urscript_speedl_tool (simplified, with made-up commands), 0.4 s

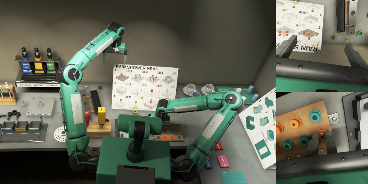R 243 1274 1014, 0 100 0, -100 0 5, 16. L -50 955 1258, 0 100 0, -100 0 5, 110. Base. Camera 1306, 6 69 72, 100 -9 0

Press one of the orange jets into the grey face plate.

right: speedl(in_tool([-0.002, 0.003, -0.055, 0.00, 0.00, 0.00]), a=5)
right: rq_move(255)
left: speedl(in_tool([-0.001, 0.000, 0.001, 0.00, 0.00, 0.00]), a=5)
left: rq_move(0)
set_base([0.000, 0.000, 0.000])
